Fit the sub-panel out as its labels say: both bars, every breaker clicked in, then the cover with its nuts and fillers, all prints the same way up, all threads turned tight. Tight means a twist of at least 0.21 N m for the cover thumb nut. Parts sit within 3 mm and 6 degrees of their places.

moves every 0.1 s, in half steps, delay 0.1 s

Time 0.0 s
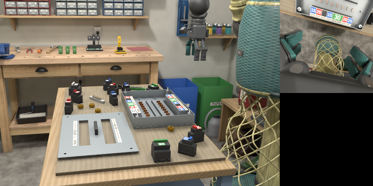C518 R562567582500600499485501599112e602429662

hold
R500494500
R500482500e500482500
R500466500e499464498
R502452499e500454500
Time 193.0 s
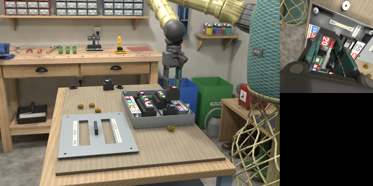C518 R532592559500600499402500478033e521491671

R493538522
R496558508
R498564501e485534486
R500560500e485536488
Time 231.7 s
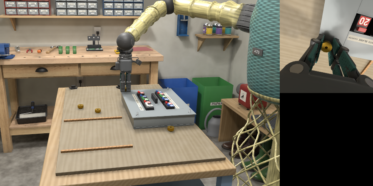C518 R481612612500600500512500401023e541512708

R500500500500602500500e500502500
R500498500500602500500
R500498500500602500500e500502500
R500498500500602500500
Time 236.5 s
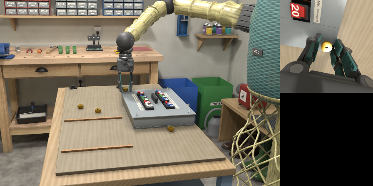C518 R481612612501600499401501483036e541512708

R500498500501396502500
R500498500501396502500e500502500
R501498497500394500500
R501500497500394500500e501504502
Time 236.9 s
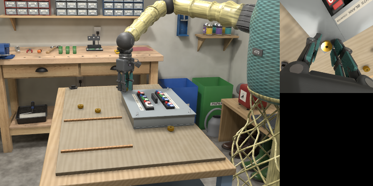C518 R481611612500600500441500419036e541512708

R502500499498396501500
R502500499500396500500
R500498500500396500500e500500500
R499498498500408500500
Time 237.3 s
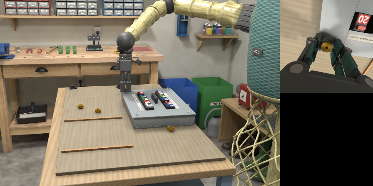C518 R481612612500600500516500401036e541512707

R502498499500428500486
R502498499500472500500
R501498497500524500500e501506502
R500500500500566500500
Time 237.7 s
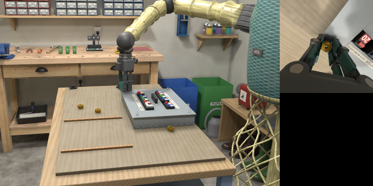C518 R481611612500600500550500413024e541512707

R500500500500592500500
R500500500500602500497e500502500
R500500500500606500497
R500500500500604500500e500502500
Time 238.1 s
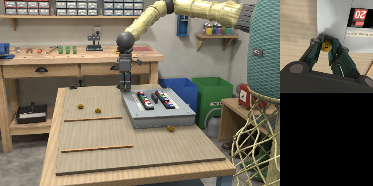C518 R481611612500600500485500401024e541512708

R500500500502604499500
R500500500502604499500e501502502
R500500500500604500500
R502500499500606500500
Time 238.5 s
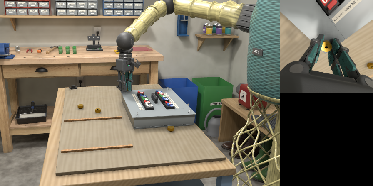C518 R481611612500600500420500440024e541512708

R502500499500604500500e499498498
R502500499502606499500
R502500499501606497500e501504502
R502500499499606498500
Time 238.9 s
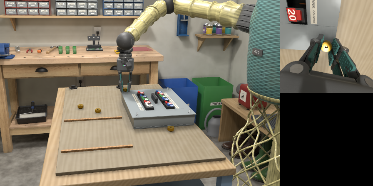C518 R481611612500600499400500504024e541512708

R502500499500604500500e500502500
R502500499502604499500
R502500499499604498500e500502500
R502500499499604498500
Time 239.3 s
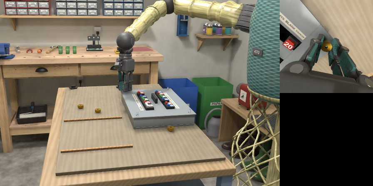C518 R481611612500600499440501580024e541512708

R502500499500604500500e500502500
R502500499502606499500
R502500499501606497500e501504502
R502500499499604498500
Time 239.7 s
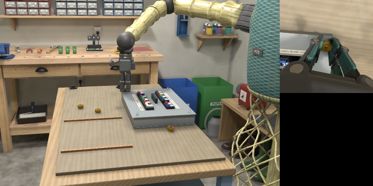C518 R481611612499600499513501599024e541512708

R502500499500604500500
R502500499500604500500e500498500
R502500499500604500500
R502500499499604498500e500502500
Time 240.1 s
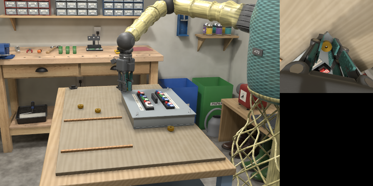C518 R481612612499600499579501562024e541512708

R502500499499596498500
R502500499502580499500
R502500499502554499500e497504497
R502500499500526500500
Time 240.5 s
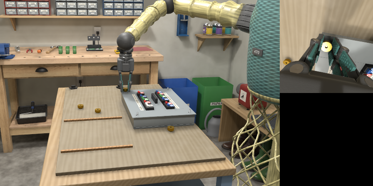C518 R481612612499600500600501502024e541512708

hold
hold
R500500500500474500512
R500500500500446500500
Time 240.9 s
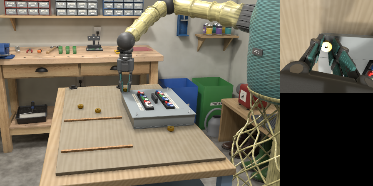C518 R481612612499600499600501497024e541513708

R499498498500420500500
R501498497500406500500e500500500
R501498497500398500500
R502500499500394500500e500502500
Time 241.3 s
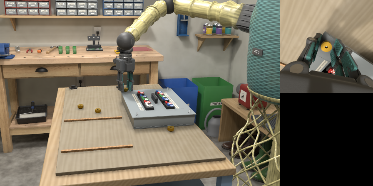C518 R481612612500600499584501555036e541512708

R499498498501394502500
R500500500501396502500e501504502
R499498498500396500500
R502500499500396500500e500502500
